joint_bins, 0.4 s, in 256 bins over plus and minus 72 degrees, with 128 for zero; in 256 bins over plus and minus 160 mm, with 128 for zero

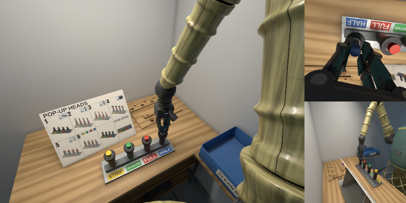R joints 154 12 1 133 -29 -23 30, 533 -256 179, 0 0 -100, 11 99 0, 22. Torso joints 651. Base. Camera 129 -33 711, 72 -30 -63, -38 -93 0

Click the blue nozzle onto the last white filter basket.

127 127 127 129 127 131 128 28 128 128 128 128
